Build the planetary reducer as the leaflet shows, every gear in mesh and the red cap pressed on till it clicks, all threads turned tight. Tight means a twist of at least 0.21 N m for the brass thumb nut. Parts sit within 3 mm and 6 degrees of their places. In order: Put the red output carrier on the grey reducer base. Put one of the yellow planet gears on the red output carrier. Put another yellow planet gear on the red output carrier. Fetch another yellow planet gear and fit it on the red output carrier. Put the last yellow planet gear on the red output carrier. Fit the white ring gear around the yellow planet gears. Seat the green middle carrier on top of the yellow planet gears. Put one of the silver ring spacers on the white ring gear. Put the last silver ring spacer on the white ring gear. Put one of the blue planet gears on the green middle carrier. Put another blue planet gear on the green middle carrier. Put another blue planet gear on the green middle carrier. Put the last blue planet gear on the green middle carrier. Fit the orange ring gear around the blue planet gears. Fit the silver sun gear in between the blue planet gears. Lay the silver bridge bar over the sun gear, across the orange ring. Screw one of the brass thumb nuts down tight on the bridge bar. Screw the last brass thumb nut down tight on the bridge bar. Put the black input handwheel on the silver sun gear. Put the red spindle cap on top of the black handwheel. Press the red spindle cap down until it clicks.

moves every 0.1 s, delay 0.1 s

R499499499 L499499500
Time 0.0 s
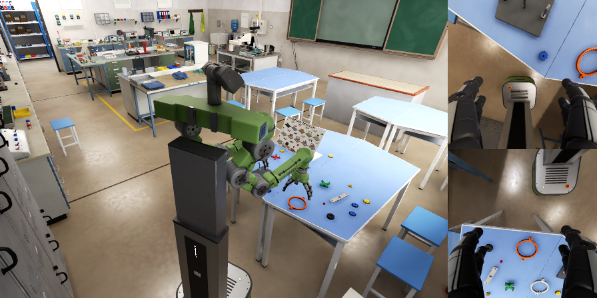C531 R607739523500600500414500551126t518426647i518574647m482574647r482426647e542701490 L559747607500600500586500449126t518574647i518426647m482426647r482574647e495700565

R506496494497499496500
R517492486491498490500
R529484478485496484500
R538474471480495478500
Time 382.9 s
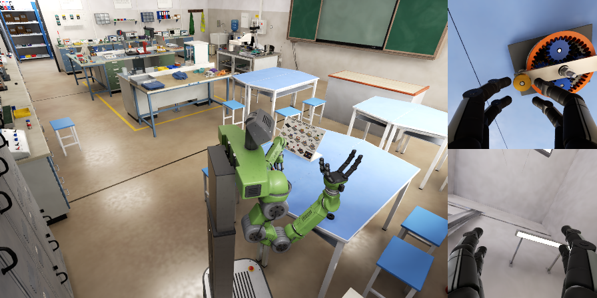C531 R616635451493401490404509472126t518426647i518574647m482574647r482426647e569754450 L603786642500600500449500586037t518527646i518473647m482474647r482526646e560747582

L493499505500444500500
L492499503500444500500
L491499501500444500500
L490499500501444500500
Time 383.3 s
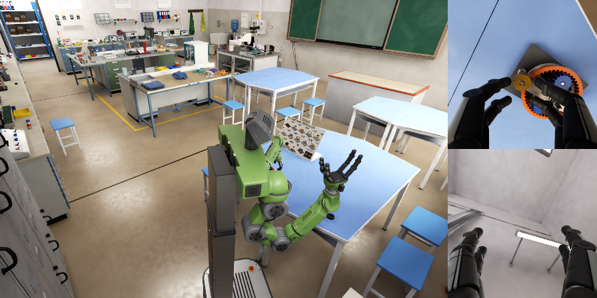C531 R616635451493401490404509472126t518426647i518574647m482574647r482426647e569754450 L600786644500600500402500521037t518527646i518473647m482474647r482526646e560751584

L491499498501444500500
L491499496500444500500
L492499494500444500500
L493499493500444500500
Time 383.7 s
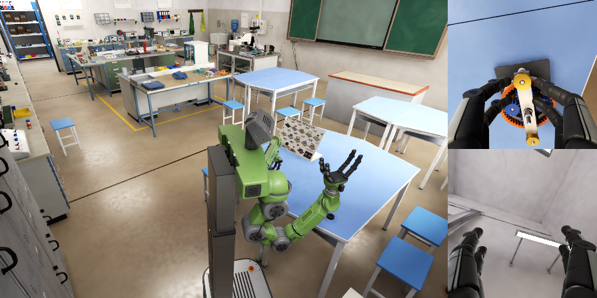C531 R616635451493401490404509472126t518426647i518574647m482574647r482426647e569754450 L596786643500600500418500443037t518527646i518473647m482474647r482526646e558752583

L495499492500444500500
L496499491500444500500
L498499491500444500500
L499499491500447500500
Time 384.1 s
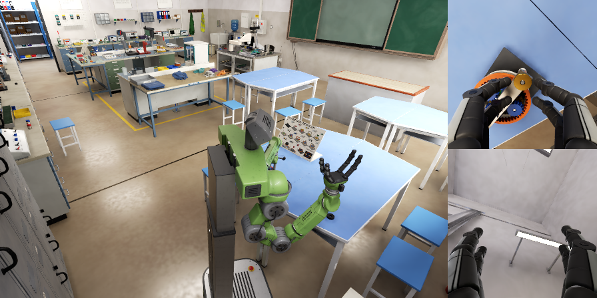C531 R616635451493401490404509472126t518426647i518574647m482574647r482426647e569754450 L594786640500600500485500401037t518527646i518473647m482474647r482526646e556752580

L499499494500466500500
hold
hold
L500500499500500500500
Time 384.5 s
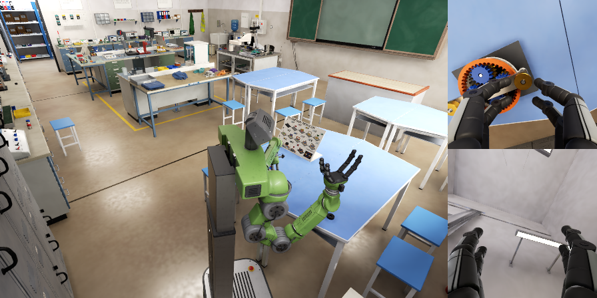C531 R616635451493401490404509472126t518426647i518574647m482574647r482426647e569754450 L594786638500600500526500403037t518527646i518473647m482474647r482526646e555752578

hold
Le497491496
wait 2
Lt500497500i500504500m500503500r500498500
L499499499500501500500t500495500i500506500m500506500r500496500
L499499499500502500500r500496500
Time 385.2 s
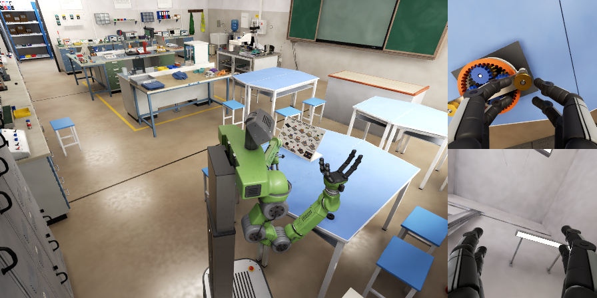C531 R616635451493401490404509472126t518426647i518574647m482574647r482426647e569754450 L594786638500600500525500403034t518525646i518475647m482475647r482525646e555752578

L499499500500503500500t500495500i500506499m500506499r500496500
L499499500500504499500t500496500i500501499r500496500
L499499501500509499500t500496499i500508498m500507498r500494499
L499499504500528500500t500486494i500522491m500520492r500481492
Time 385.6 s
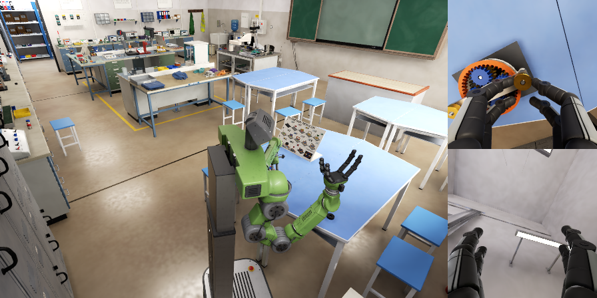C531 R616635451493401490404509472126t518426647i518574647m482574647r482426647e569754450 L594786638500600500520500402027t518521647i518478647m482482646r482520646e555752578

L499499507500547500500t500477489i500534483m500530484r500470485
L501499508501558500500t500480491i500530486m500522489r500478489
L503498507501560500500t500481493i500528488m500512495r500488495
L505498506500560500500t500484494i500525490m500509497r500491497
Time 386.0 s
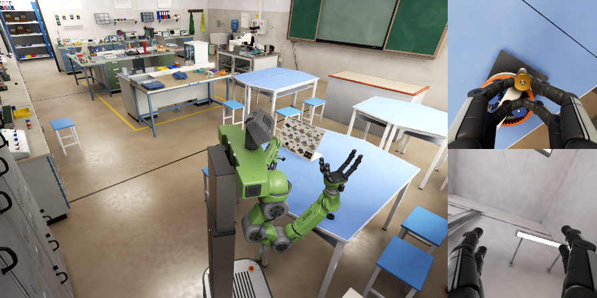C531 R616635451493401490404509472126t518426647i518574647m482574647r482426647e569754450 L595787642500600500453500411022t519519646i518481646m482496640r482506641e556749579

L506498505500560500500t500486495i500523492m500507498r500493498
L507499503500560499500t500488496i500520493m500504499r500496499
L508499501500560499500t500490497i500516495m500501500r500499500
L508499499500560500500t500493498i500513496m500498501r500502501
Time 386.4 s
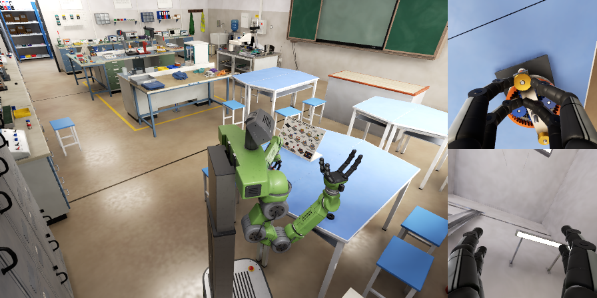C531 R616635451493401490404509472126t518426647i518574647m482574647r482426647e569754450 L598787644500600500402500479023t519519646i518480647m482495642r482507642e557745581

L508499497500560500500t500494498i500510497m500496501r500504501
L507499495500561500500t500496499i500508498m500494502r500506502
L506499493500561500500t500497499i500507498m500494502r500506502
L505499491500560500500i500506498m500495502r500505502
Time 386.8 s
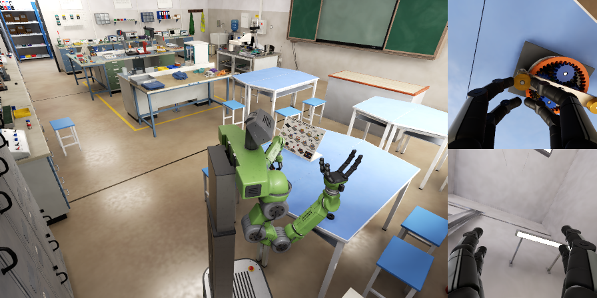C531 R616635451493401490404509472126t518426647i518574647m482574647r482426647e569754450 L602786643500600500422500562024t519519647i518480647m482490644r482512644e559740581

L503499491500560500500t499498499
L501499490500560500500t499496499i501508498m500499500r500501500
L500499490500560500500t500494498i501510497m500502499r500498499
L498499490500560500500i501511497m500504499r500496499
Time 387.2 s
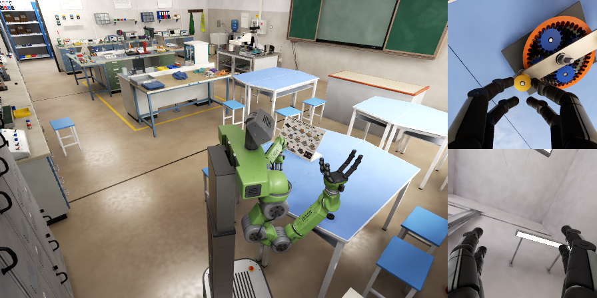C531 R616635451493401490404509472126t518426647i518574647m482574647r482426647e569754450 L603787639500600500497500600024t518520647i518480647m482487645r482515645e559737579

L496499491500561499500t500493498m500504499r500496499
L494499492500560499500
L492499493500560500500t500494498i501510497m500500499r500500499e494498493
L491499494500560500500t500495498i501508497m500498500r500502500e495503495
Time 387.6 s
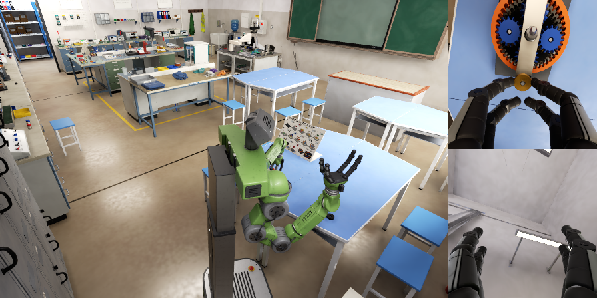C531 R616635451493401490404509472126t518426647i518574647m482574647r482426647e569754450 L602787636500600500575500566023t518520647i518481647m482491644r482512644e556734575

Re502500500 L490500496500561500500t500496498i501506498m500496501r500504501e495506496
L490500498500561500500t500494498i501506498m500498501r500502501e496503497
L490499500500560500500t500491497i501510496m500503499r500497499e496500499
L490499502500560500500t500488496i501515495m500508497r500492497e497501500
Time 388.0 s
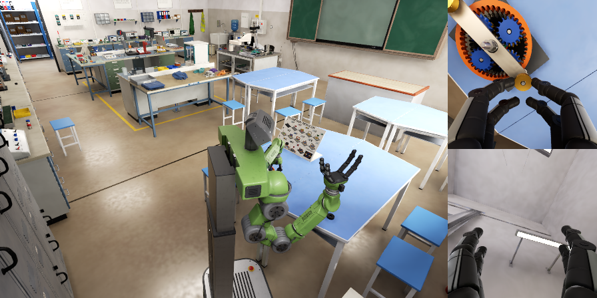C531 R616635451493401490404509472126t518426647i518574647m482574647r482426647e569755450 L598787635500600500599500484024t519521646i518481647m482488644r482514645e554736573

L491499503500556500500m500508497r500492497e498499501
L495499502500536500500i501515495m500505498e499498501
L497499500500514500500t499490497i501513496m500501500r500499500
Lt499492498i501511497m500498501r500502501
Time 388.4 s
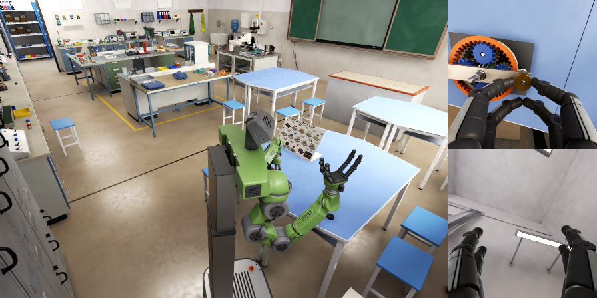C531 R616635451493401490404509472126t518426647i518574647m482574647r482426647e569754450 L596787636500600500570500428023t519520646i518481647m482494642r482508642e553735573

L499499499t499493498i501509497m500496501r500504501
Lt500495498i501506498m500497501r500503501
Lt500498499i500502499m500501500r500499500
L499499499500499500500t500501500i500499500
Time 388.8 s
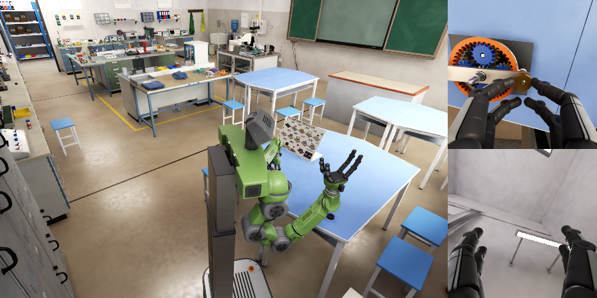C531 R616635451493401490404509472126t518426647i518574647m482574647r482426647e568754450 L596787636500600500569500428024t519520647i518481647m482491643r482511644e553735573

L499499499500497500500t500501500m500501499r500499499
L500499498500493500500t500502500i500498500m500499500r500501500
L502499497500475500500t500502500i500498500m500497500r500503500
L505499496500456500500t500505500i500495500m500491501r500509501
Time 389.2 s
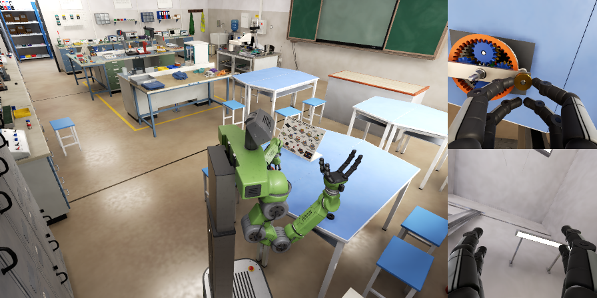C531 R616635451493401490404509472126t518426647i518574647m482574647r482426647e568754450 L596787636500600500575500434028t519523647i518479647m482492643r482510643e553735573

L507499496501446500500i500495500m500485503r500512503
L508500497500444500500t500503500m500486503r500512503
L509499499500444500500t500500499m500490502r500509502
L508499501500444500500t500499500m500494501
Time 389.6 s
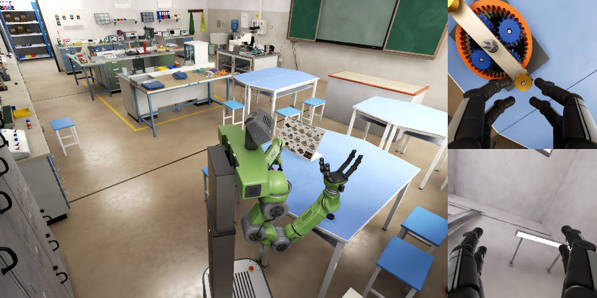C531 R616635451493401490404509472126t518426647i518574647m482574647r482426647e569754450 L599787635500600500600500505037t519527647i518474647m482478646r482522646e554739573

L507499503500443500500
L506499504500444500500
L505499505500444500500
L504499506500444500500
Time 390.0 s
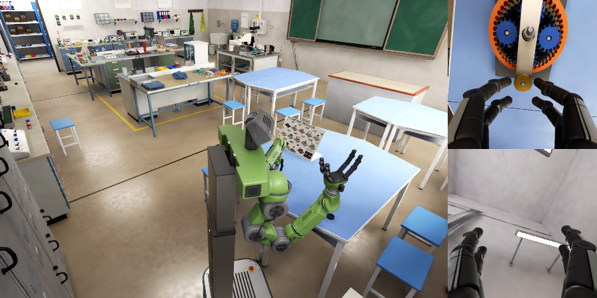C531 R616635451493401490404509472126t518426647i518574647m482574647r482426647e568754450 L602787637500600500564500577037t519526647i518474647m482474646r482526646e557743576

L502499508500444500500
L501499508501444500500
L499499508501444500500
L497499507500444500500e502503507
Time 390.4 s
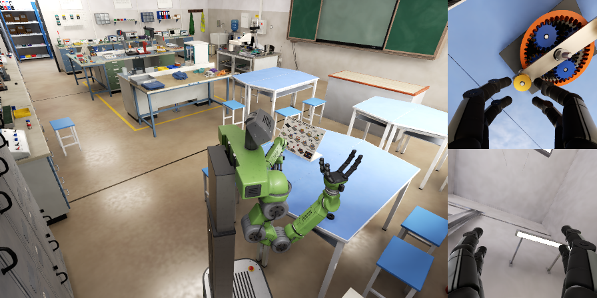C531 R616635451493401490404509472126t518426647i518574647m482574647r482426647e568754450 L603787640500600500487500599037t519526647i518474647m482474646r482526646e560746580

L495499507500444500500e500499505
L493499506500443500500e498498503
L492499504500443500500e497500502
L492499503500444500500
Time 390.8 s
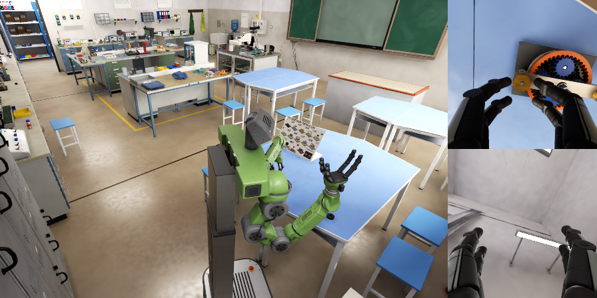C531 R616635451493401490404509472126t518426647i518574647m482574647r482426647e568754450 L601787643500600500418500558037t519526647i518474647m482474646r482526646e560747582

L491499502500444500500
L491499500501444500500
L491499498501444500500
L491499496500444500500
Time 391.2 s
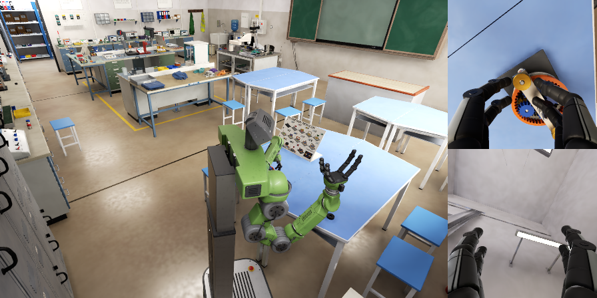C531 R616635451493401490404509472126t518426647i518574647m482574647r482426647e568754450 L598787644500600500402500480037t519526647i518474647m482474646r482526646e559750583

L492499494500444500500
L493499493500444500500
L495499492500444500500
L496499491500444500500
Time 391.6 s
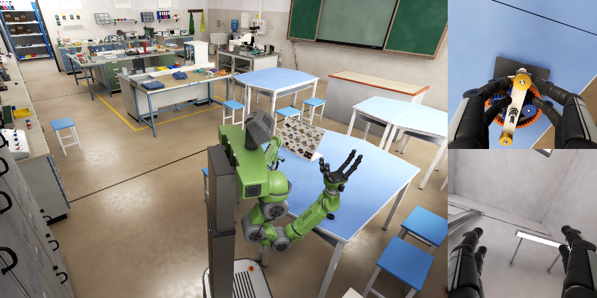C531 R616635451493401490404509472126t518426647i518574647m482574647r482426647e568754450 L595787642500600501448500415037t519526647i518474647m482474646r482526646e557752581

L498499491500444500500
L499499491500447500500
L499500494500467500500
L499500497500487500500
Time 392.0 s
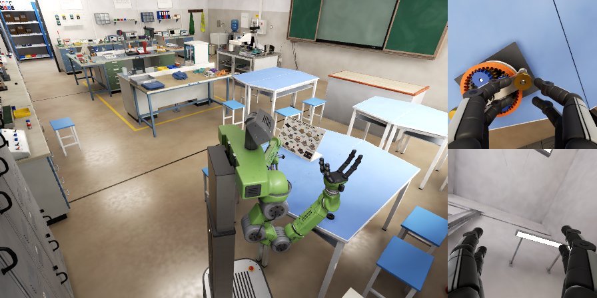C531 R616635451493401490404509472126t518426647i518574647m482574647r482426647e568754450 L594787638500600500522500402037t519526647i518474647m482474646r482526646e556752578

hold
hold
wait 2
L499499499500501500500t500495500i500506500m500504501r500496501
hold
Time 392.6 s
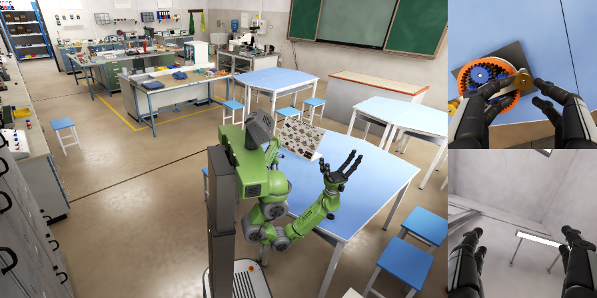C531 R616635451493401490404509472126t518426647i518574647m482574647r482426647e568754450 L594787638500600500526500404037t519526647i518474647m482474646r482526646e555752578

L499499500500502500500t500495500i500506500m500505500r500495500
L500499500500503499500t500499499i500502499m500502499r500498499
L500499500500504499500t500489496i500516494m500515494r500485494
L499499500500509500500t500481492i500526488m500525489r500475489
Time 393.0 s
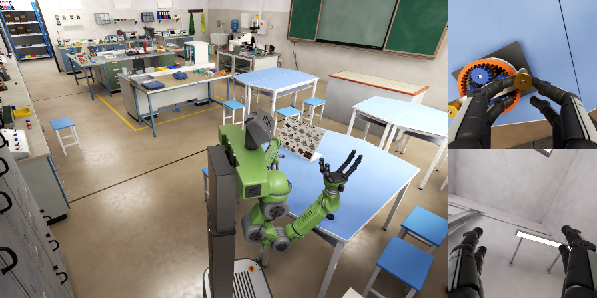C531 R616635451493401490404509472126t518426647i518574647m482574647r482426647e568754450 L594787638500600500524500403027t519522647i518479647m482479647r482521647e555752578

L499499504500528500500t500481493i500527488m500523490r500477490
L500498507500548500500t500483493i500525489m500513495r500488495
L501498508500558500500t500482494i500526490r500491497
L503498507501559500500t500482493i500526489
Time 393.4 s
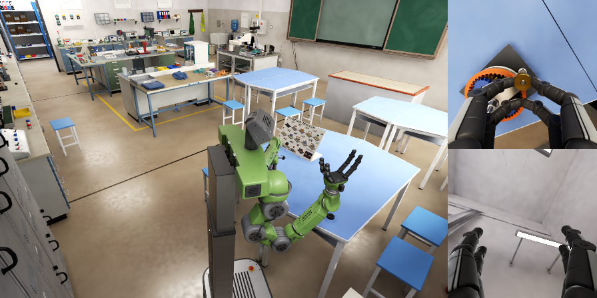C531 R616635451493401490404509472126t518426647i518574647m482574647r482426647e568754450 L594787640500600500485500401023t519519646i518481646m482494641r482506640e556750579

L505498506501560499500r500490496
L506499505500560499500t500485494i500522491m500506497r500494497
L507499503500560500500t499488496i500518493m500503499r500497499
L508499501500561500500t499490497i500516495m500500501r500500501
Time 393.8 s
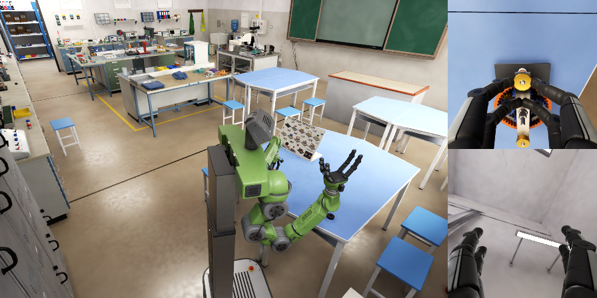C531 R616635451493401490404509472126t518426647i518574647m482574647r482426647e568754450 L597787643500600500415500448023t519519646i518481646m482494641r482506641e557746581

L508499499500561500500t499491497i500514495m500498501r500502501
L508499497500560500500t500492498i500512496m500498501r500503501
L507499495500560500500t500494498i500510497m500496501r500504501
L506499493500560499500t500495498i500509497m500495501r500505501
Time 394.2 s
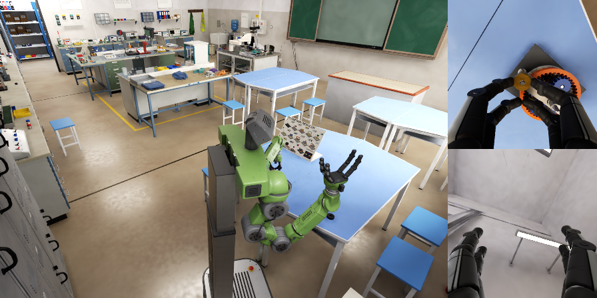C531 R616635451493401490404509472126t518426647i518574647m482574647r482426647e568754450 L600787644500600500406500533024t518519646i518480647m482492643r482508643e559742581

L505499492500561499500t500496499i500508498m500495502r500505502
L503499491500561500500m500497501r500503501
L501499490500560500500t500492497i500513496m500503499r500497499
L500499490500560500500i500514495m500505498r500495498
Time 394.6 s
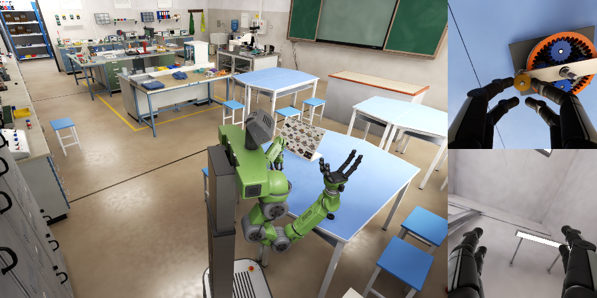C531 R616635451493401490404509472126t518426647i518574647m482574647r482426647e568754450 L603787641500600500465500594024t518520647i518480647m482487644r482513644e559738579

L498499490500560500500t500491497r500495498
L496499490500560500500i500513496r500497500
L494499491500561500500r500499500
L492499492500561500500t500492498i500511497m500499501r500501501e494497493
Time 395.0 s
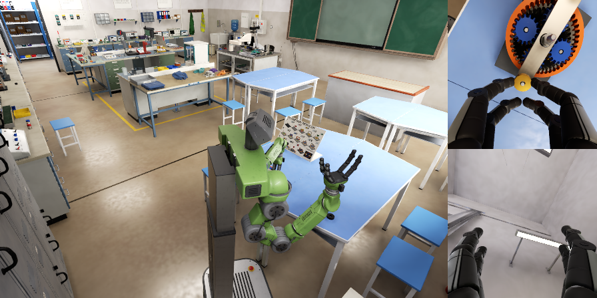C531 R616635451493401490404509472126t518426647i518574647m482574647r482426647e568754450 L603787637500600500549500587023t518520647i518481646m482492643r482508643e557735576

L491499494500560500500i500510497m500498501r500503501e495503495
L490499496500560500500t500493498i500508498m500496502r500504502e495505496
L490499498500561500500t500494498i500506498m500495501r500505501e495502498
L490499500500561500500t500495499i500504499m500495502r500505502e496501499
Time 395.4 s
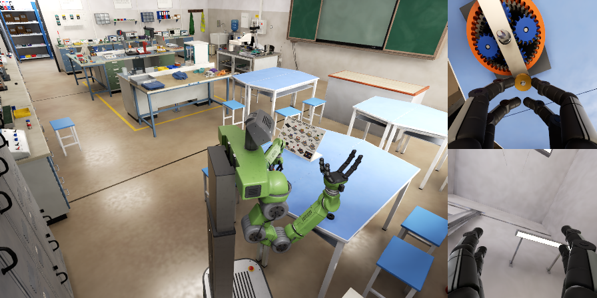C531 R616636451493401490404509472126t518426647i518574647m482574647r482426647e569755450 L600787635500600501599500517023t519521647i518481647m482490644r482510644e554736573

L490500502500560500500t500496499i500504499m500496501r500504501e497501500
L491499503500556500500t500495498i500506498m500499500r500501500e498500502
L494499502500536500500t500494498e500498502
L497499501500514500500i500507498m500501500r500499500e501498501
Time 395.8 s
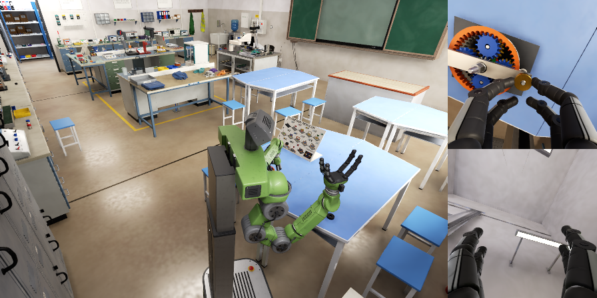C531 R616635451493401490404509472126t518426647i518574647m482574647r482426647e569755450 L596787636500600500577500436024t519521647i518481647m482485645r482515645e553736573

Lt499492497i500510497m500504499r500496499
L499499499t499491497i500511496m500505498r500495498
Lt500493498i500508498m500503499r500497499
Lt500498499i500503499m500499500r500501500
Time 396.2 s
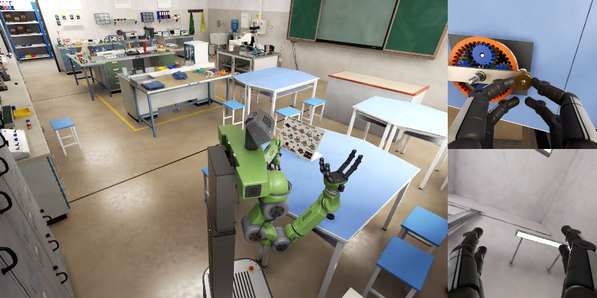C531 R616635451493401490404509472126t518426647i518574647m482574647r482426647e569754450 L596787636500600500569500427023t519520647i518481647m482489644r482511644e553735573

L499499499500499500500t500501500i500499500m500496501r500504501
L499499499500497500500t500502500i500498500m500495501r500505501
L500499498500493500500t500502500i500498500m500495501r500505501
L503499497500475500500t500502500i500497500m500496501r500504501
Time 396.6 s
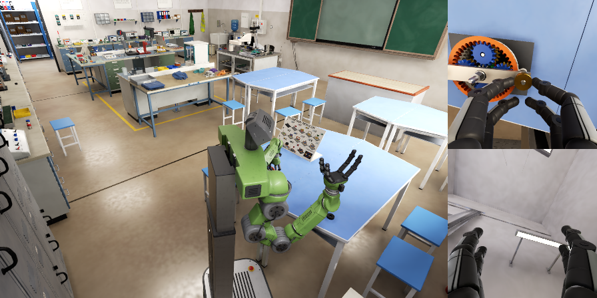C531 R616635451493401490404509472126t518426647i518574647m482574647r482426647e569754450 L595787636500600500570500429027t519522647i518480647m482487644r482513644e553735573

L505499496500456500500t500505500i500494500m500492501r500508501
L507499496500446500500t500504500m500491501r500509501
L508500497500444500500t500502500m500492501r500508501
L508500499500444500500m500495501
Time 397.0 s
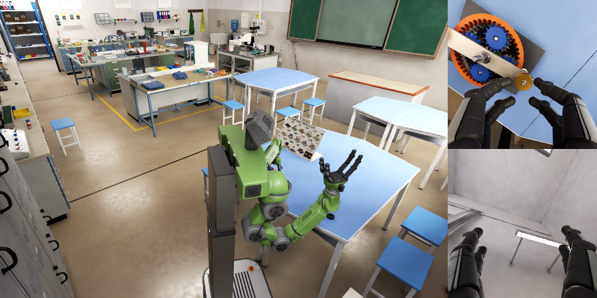C531 R616635451493401490404509472126t518426647i518574647m482574647r482426647e569754450 L598787635500600500597500475036t519527647i518475647m482479645r482521646e554738573

L508499501500444500500r500503501
L507499503500444500500
L506499504500444500500
L505499505500444500500
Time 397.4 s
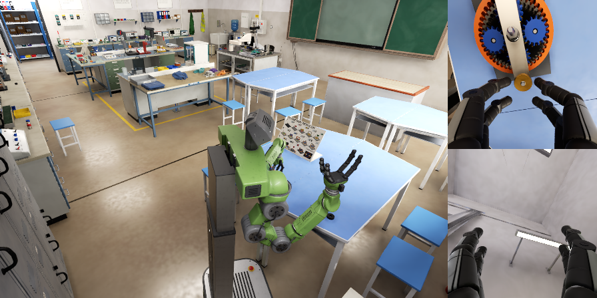C531 R616635451493401490404509472126t518426647i518574647m482574647r482426647e569754450 L601787636500600500584500554038t519527647i518473647m482474646r482526647e556742575

L504499506500444500500
L502499508500444500500
L501499508501444500500
L499499508501444500500
